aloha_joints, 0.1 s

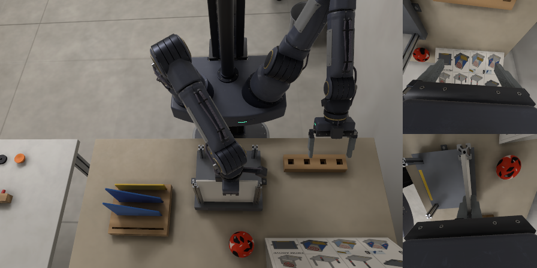R joints -40 45 -14 77 -8 69 122, 491 17 1067, 0 0 -100, 100 0 0, 5. L joints -10 -11 -29 133 -28 19 -3, 379 335 1067, 58 0 -82, -1 100 0, 110. Torso joints 574. Base. Camera 821 32 2072, -45 -10 -89, -4 99 -9
[-0.174, -0.192, -0.511, 2.317, -0.497, 0.325, -0.052, 1.00, -0.698, 0.784, -0.252, 1.343, -0.138, 1.204, 2.133, 0.04, 0.574, 0.000, 0.000, 0.000]

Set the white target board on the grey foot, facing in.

[-0.175, -0.189, -0.511, 2.315, -0.496, 0.326, -0.052, 1.00, -0.696, 0.789, -0.252, 1.342, -0.138, 1.201, 2.132, 0.23, 0.574, 0.000, 0.000, 0.000]
